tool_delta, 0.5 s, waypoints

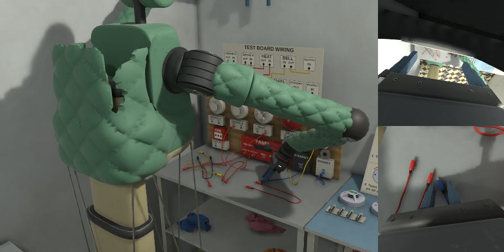R 318 898 1689, -57 82 6, 11 0 99, 28. L 333 109 2017, 0 100 0, 76 0 -65, 110. Camera 921, -2 34 94, 100 6 0

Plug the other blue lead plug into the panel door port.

R500498507500500500472 L499501499500500500500
